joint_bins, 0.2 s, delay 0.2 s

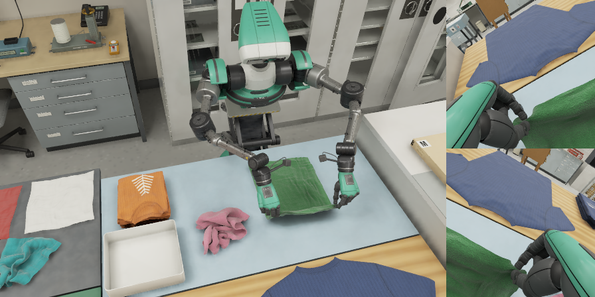R joints 94 22 -71 62 57 -62 44, 746 -85 898, 5 19 -98, 100 -2 5, 0, tips 16 40 123, 16 55 124, 6 45 63, -10 43 56, -22 42 51. L joints 109 34 -99 66 78 -49 46, 744 165 896, 6 -18 -98, -100 -5 -5, 0, tips 16 -41 122, 18 -56 124, 7 -45 63, -10 -43 56, -22 -41 51. Torso joints 164. Base. Camera 1510 -416 2077, -69 12 -71, 17 98 -1

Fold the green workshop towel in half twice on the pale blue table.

128 137 132 145 131 122 132 0 128 128 128 128 128 128 128 128 128 128 128 128 128 128 128 133 136 130 143 126 122 134 0 128 128 128 128 128 128 128 128 128 128 128 128 128 128 128 128 128 128 128
